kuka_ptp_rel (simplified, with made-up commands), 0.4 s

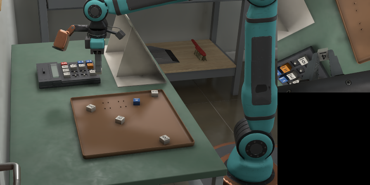R joints 16 1 104 0 75 -6, 633 -168 89, 0 1 -100, 18 98 1, 22. Base. Camera 822 1364 791, -19 -86 -46, -98 21 2

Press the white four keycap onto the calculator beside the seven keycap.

PTP_REL {A1 2.29, A2 5.63, A3 -6.50, A4 -0.17, A5 0.55, A6 -10.11}
GRIP(0.0)
